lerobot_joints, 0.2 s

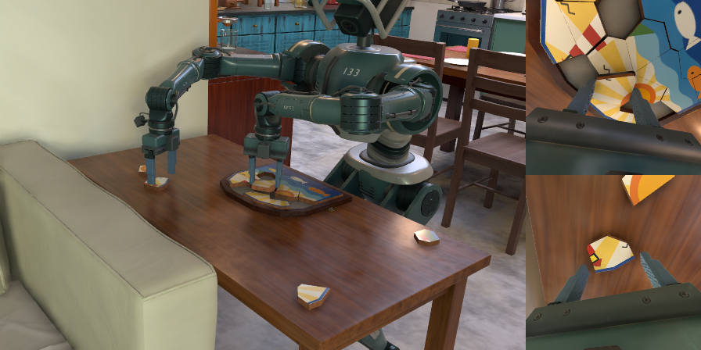R joints 94 25 -104 68 -82 80 101, 573 -155 34, 1 1 -100, -86 -51 -1, 84. L joints 96 23 -100 113 92 -81 -48, 368 37 46, 0 0 -100, -68 73 -1, 57. Torso joints 218. Base. Camera 1195 1204 605, -54 -77 -35, -83 56 5
{"right_j1.pos": 94.1, "right_j2.pos": 24.7, "right_j3.pos": -103.5, "right_j4.pos": 68.1, "right_j5.pos": -82.1, "right_j6.pos": 80.0, "right_j7.pos": 101.5, "right_grip.pos": 77, "left_j1.pos": 96.1, "left_j2.pos": 23.4, "left_j3.pos": -99.9, "left_j4.pos": 112.9, "left_j5.pos": 92.1, "left_j6.pos": -80.8, "left_j7.pos": -48.1, "left_grip.pos": 52, "t1.pos": 217.8, "forward.pos": 0.0, "left.pos": 0.0, "turn_left.pos": 0.0}

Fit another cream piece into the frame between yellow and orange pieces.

{"right_j1.pos": 93.5, "right_j2.pos": 24.1, "right_j3.pos": -103.8, "right_j4.pos": 67.3, "right_j5.pos": -82.3, "right_j6.pos": 80.0, "right_j7.pos": 101.6, "right_grip.pos": 73, "left_j1.pos": 95.4, "left_j2.pos": 23.3, "left_j3.pos": -100.4, "left_j4.pos": 113.0, "left_j5.pos": 91.2, "left_j6.pos": -80.3, "left_j7.pos": -47.7, "left_grip.pos": 47, "t1.pos": 217.8, "forward.pos": -0.1, "left.pos": 0.1, "turn_left.pos": 0.0}
